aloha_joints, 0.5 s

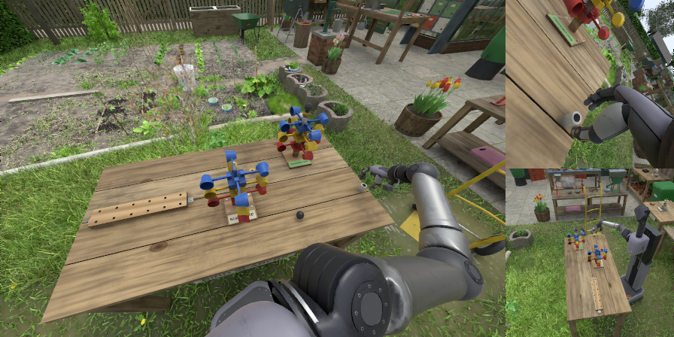R joints 126 128 69 69 -88 -60 -42, 197 -672 64, 0 0 -100, 94 -33 0, 41, tips 13 13 105, 20 66 105, 6 66 105, -8 34 55. Torso joints 756. Base. Head -33 50. Camera 114 -45 645, 54 -35 -77, -54 -84 0
[2.191, 2.228, 1.197, 1.202, -1.543, -1.051, -0.734, 0.50, 0.013, 0.013, 0.105, 0.020, 0.066, 0.105, 0.006, 0.066, 0.105, -0.008, 0.034, 0.055, 0.756, 0.000, 0.000, 0.000, -0.576, 0.871]

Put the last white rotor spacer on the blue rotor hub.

[2.228, 2.225, 1.110, 1.163, -1.531, -0.995, -0.765, 0.42, 0.013, 0.016, 0.104, 0.020, 0.062, 0.105, 0.006, 0.063, 0.105, -0.008, 0.034, 0.055, 0.756, 0.000, 0.000, 0.000, -0.573, 0.871]
